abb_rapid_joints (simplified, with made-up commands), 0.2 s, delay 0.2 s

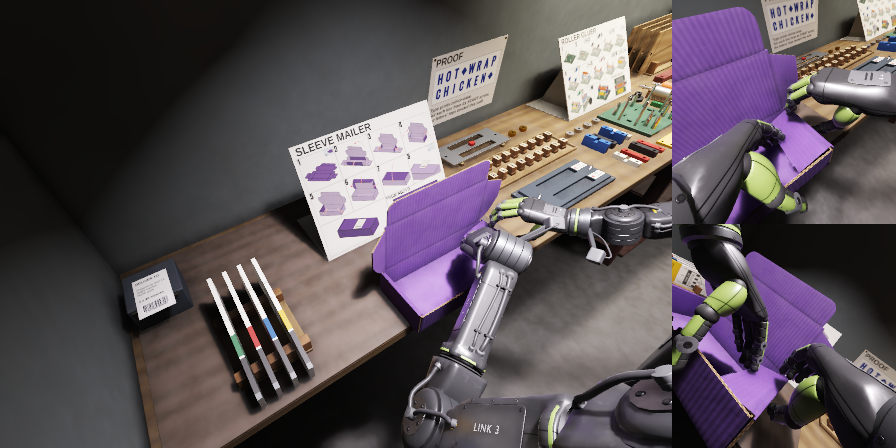R joints 10 62 -51 120 -36 -25 87, 435 -180 879, 52 25 -81, 73 36 58, 45, tips 15 17 125, 21 77 125, 4 77 125, -13 78 122, -27 80 109. L joints 26 12 -57 109 16 -70 57, 389 -102 870, -11 -41 -90, -96 27 0, 89, tips 15 5 124, 21 -99 126, 4 -99 125, -12 -99 122, -28 -99 105. Torso joints 468. Base. Camera 116 441 1495, 64 -34 -69, -52 -85 -7
T_ROB_R: MoveAbsJ [9.7,61.6,-50.9,120.4,-35.6,-25.3,87.2], v10, fine, tool0;
T_ROB_R: g_MoveTo 45.1;
T_ROB_R: Set_thumb [15.1,16.7,124.5];
T_ROB_R: Set_index [21.0,77.0,125.0];
T_ROB_R: Set_middle [3.8,76.6,125.4];
T_ROB_R: Set_ring [-12.8,77.6,121.9];
T_ROB_R: Set_little [-27.4,79.9,109.1];
T_ROB_L: MoveAbsJ [25.9,12.2,-56.9,109.5,16.0,-69.8,57.5], v10, fine, tool0;
T_ROB_L: g_MoveTo 89.3;
T_ROB_L: Set_thumb [15.0,5.3,124.3];
T_ROB_L: Set_index [21.4,-98.9,125.5];
T_ROB_L: Set_middle [4.0,-99.0,125.1];
T_ROB_L: Set_ring [-12.5,-99.4,121.9];
T_ROB_L: Set_little [-28.0,-99.3,105.1];
Set_torso [467.7];
Set_base [0.0,0.0,0.0];

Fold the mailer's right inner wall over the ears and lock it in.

T_ROB_R: MoveAbsJ [9.6,61.5,-51.0,120.5,-35.5,-25.5,87.2], v10, fine, tool0;
T_ROB_R: g_MoveTo 45.0;
T_ROB_R: Set_thumb [15.2,16.1,124.4];
T_ROB_R: Set_index [20.9,77.1,125.0];
T_ROB_R: Set_middle [3.8,76.8,125.8];
T_ROB_R: Set_ring [-12.8,77.4,121.9];
T_ROB_R: Set_little [-27.5,80.5,109.2];
T_ROB_L: MoveAbsJ [24.7,10.8,-59.0,107.6,12.4,-69.7,57.9], v100, fine, tool0;
T_ROB_L: g_MoveTo 89.5;
T_ROB_L: Set_thumb [15.1,5.5,124.8];
T_ROB_L: Set_index [21.4,-99.1,125.5];
T_ROB_L: Set_middle [3.8,-99.6,125.7];
T_ROB_L: Set_ring [-12.5,-99.6,121.9];
T_ROB_L: Set_little [-28.1,-99.1,105.4];
Set_base [-0.1,-0.1,0.0];
